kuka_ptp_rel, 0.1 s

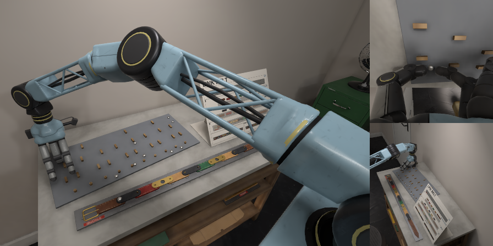R joints -1 80 43 49 -44 68 -137, 898 260 13, -9 1 -100, -98 15 9, 16, tips 0 -21 158, 30 125 157, 0 18 160, -30 123 159. Torso joints 551. Camera 161 298 633, 57 -57 -59, -67 -74 6

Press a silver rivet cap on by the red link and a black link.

GRIP(14.2)
SET_thumb({thumb_x 0.0, thumb_y 2.0, thumb_z -0.2})
SET_middle({middle_x 0.0, middle_y -1.7, middle_z 0.2})
